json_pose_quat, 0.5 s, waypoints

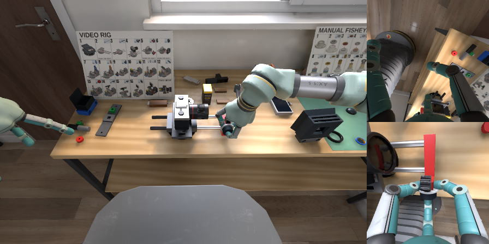R 487 -171 83, 20 13 -97, -50 -84 -21, 25, tips 0 -19 144, 17 10 145, -19 12 145. L 356 399 191, 0 0 -100, 64 77 0, 120, tips 0 6 145, 86 -49 137, -86 -49 138. Base. Head -1 49. Camera 103 -1 567, 65 -1 -76, -2 -100 0
{"right": {"position": [0.487, -0.171, 0.083], "rotation": [0.089, -0.956, 0.270, -0.079], "gripper": 0.025, "thumb": [0.000, -0.019, 0.144], "index": [0.017, 0.010, 0.145], "middle": [-0.019, 0.012, 0.145]}, "left": {"position": [0.356, 0.399, 0.191], "rotation": [0.000, 0.342, 0.940, 0.001], "gripper": 0.120, "thumb": [0.000, 0.006, 0.145], "index": [0.086, -0.049, 0.137], "middle": [-0.086, -0.049, 0.138]}, "base": [0.000, 0.000, 0.000], "head": [-0.018, 0.860]}

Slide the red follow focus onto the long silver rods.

{"right": {"position": [0.487, -0.161, 0.083], "rotation": [0.088, -0.955, 0.270, -0.080], "gripper": 0.026, "thumb": [0.000, 0.012, 0.123], "index": [-0.024, -0.010, 0.106], "middle": [0.022, -0.013, 0.107]}, "left": {"rotation": [0.000, 0.342, 0.940, 0.002], "index": [0.087, -0.050, 0.137]}}
